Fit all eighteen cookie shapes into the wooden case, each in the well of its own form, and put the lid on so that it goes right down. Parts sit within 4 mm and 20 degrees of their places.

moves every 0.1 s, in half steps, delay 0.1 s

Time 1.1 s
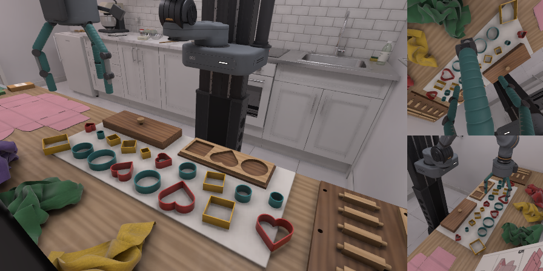C530 R436541378500600500413500550128e462444426

hold
R500504500
R500518500e500516500
R500534500e500534500
R500546500e500544500
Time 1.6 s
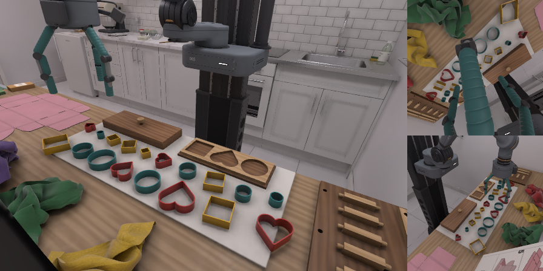C530 R436545378500600500413500550128e462448426

R500552500e498544498
R500546500e500542498
R500542500e500542500
R500540500e500542502
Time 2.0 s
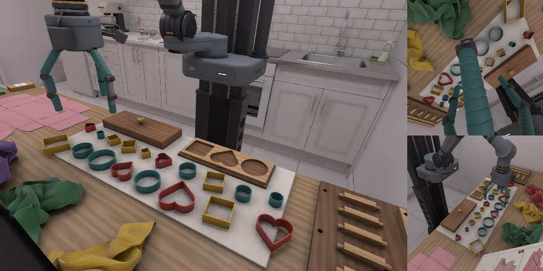C530 R436556378500600500413500550128e462457426

R500542500e500542500
R500540500e500542500
R500534500e502540502
R500520500e502530504
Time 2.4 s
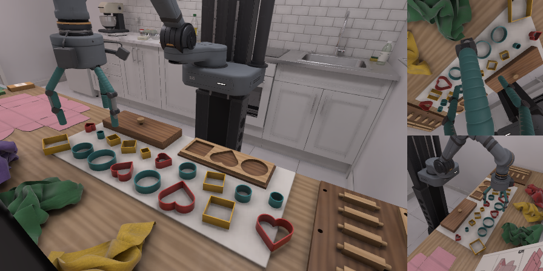C530 R436564378500600500413500550128e462466426

hold
hold
hold
hold
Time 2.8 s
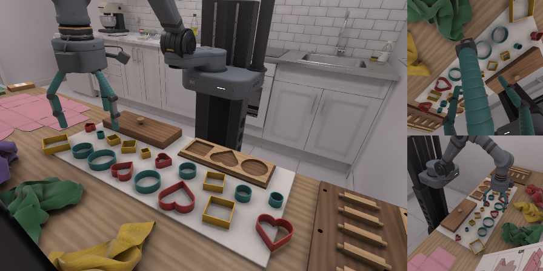C530 R436565378500600500413500550128e462467426

hold
R488508520500492500460
R473516542500484500460
R457524563500474500460
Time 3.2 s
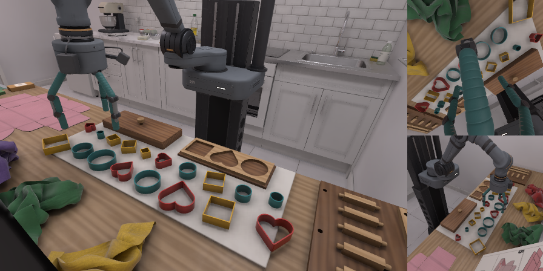C530 R434566382500600500411500545122e460467429

R449528575500468500460
R447530581500466500460
R447530581500464498460
R447530581500464500460
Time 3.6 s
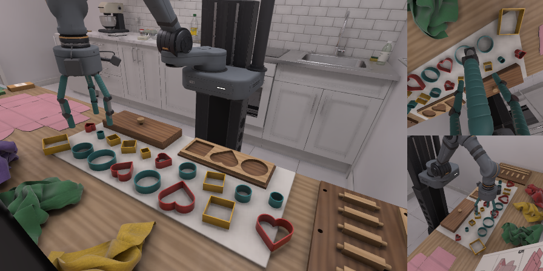C530 R423573399500600499402500521088e453466438

R445530581500466500462
R447530581502466500500
R447530581502464500500
R447530581500464500500
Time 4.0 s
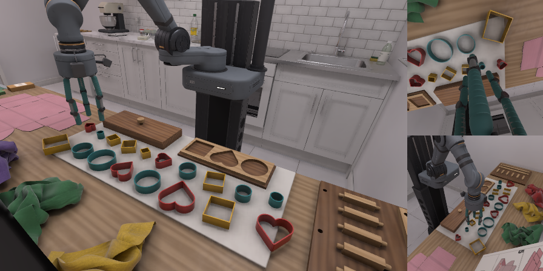C530 R411579417500600500400500494052e444467447

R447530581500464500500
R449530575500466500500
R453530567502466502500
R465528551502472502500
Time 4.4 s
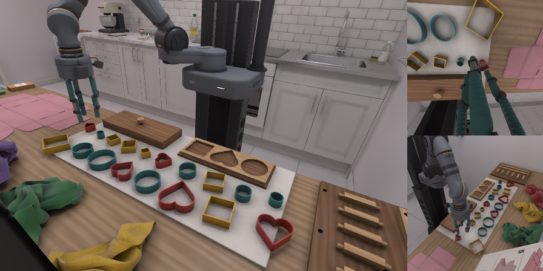C530 R400586433500600500405500469050e435471456

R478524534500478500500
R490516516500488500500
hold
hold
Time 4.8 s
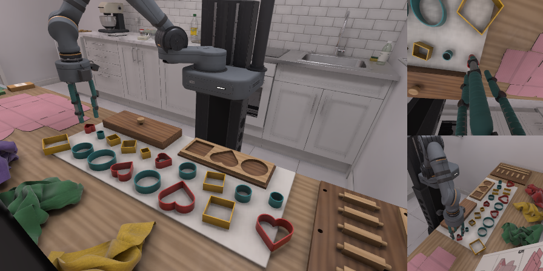C530 R397590438500600500409500459050e432473459

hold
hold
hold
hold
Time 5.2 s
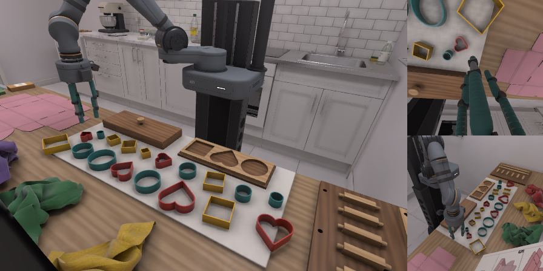C530 R397589438500600500409500460050e432472458

hold
R506498472
R515496442500502500500
R521500418
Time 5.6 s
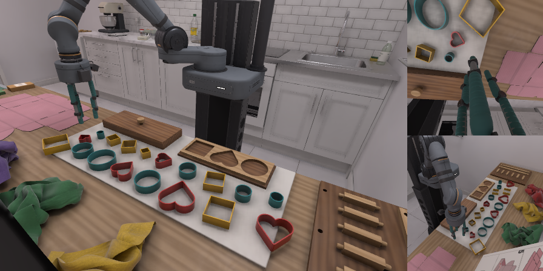C530 R399589432500600500408500460050e433473455

R523504412500504500500
R519514430
R513522454498502500500
R504516478
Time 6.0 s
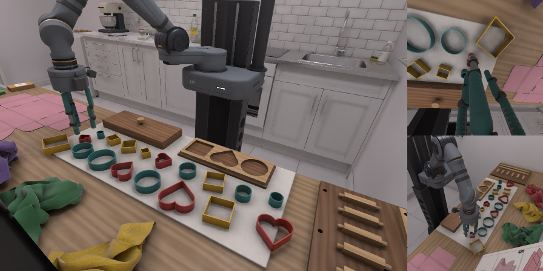C530 R403592417500600500408500462050e434476444

hold
hold
hold
R500508498
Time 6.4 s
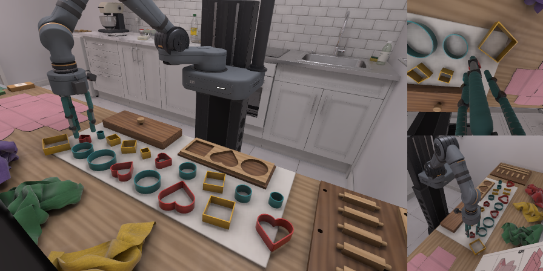C530 R403592416500600500408500462050e434477443

R500516496500502500500
R500522496
R500524498
R500518500
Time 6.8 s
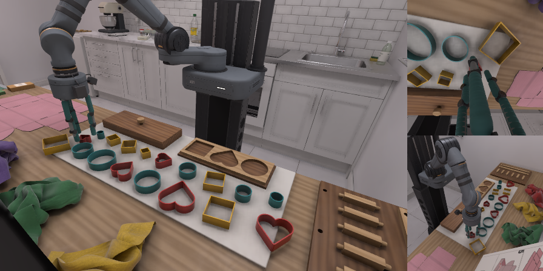C530 R403597415500600500407500463050e433479442

R500510500
R500504500
hold
hold
R500500500500500500487
